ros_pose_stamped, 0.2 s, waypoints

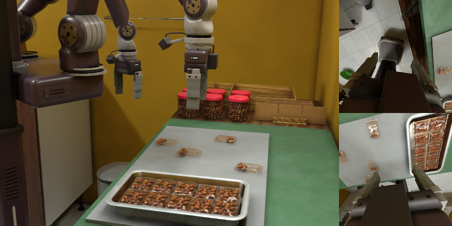R 153 -537 1012, -1 1 -100, -86 -52 0, 94. L 349 -32 919, 0 0 -100, 0 -100 0, 94. Base. Camera -606 -1205 1248, 68 68 -26, 71 -70 1
right_pose: {position: {x: 0.1526, y: -0.5371, z: 1.0117}, orientation: {x: -0.871, y: 0.491, z: 0.004, w: 0.002}}
right_gripper: {position: 0.0938}
left_pose: {position: {x: 0.3489, y: -0.0316, z: 0.9190}, orientation: {x: -1.000, y: 0.000, z: 0.001, w: 0.001}}
left_gripper: {position: 0.0940}
base: {forward: 0.0000, left: 0.0000, turn_left: 0.000}

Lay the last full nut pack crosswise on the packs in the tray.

finished: true
